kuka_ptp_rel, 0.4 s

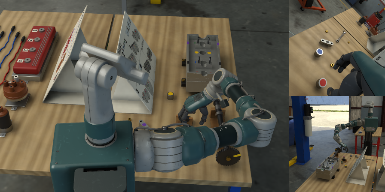R joints 61 64 -71 74 117 -76 -89, 510 -335 101, 1 0 -100, 0 100 0, 46, tips 15 16 124, 24 77 125, 6 77 125, -10 40 66, -21 39 60. Torso joints 753. Base. Camera -757 -62 1308, 77 -5 -64, -6 -100 0

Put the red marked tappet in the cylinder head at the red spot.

PTP_REL {A1 -1.23, A2 -0.74, A3 -0.05, A4 -1.27, A5 -0.07, A6 0.82, A7 -1.31}
GRIP(46.5)
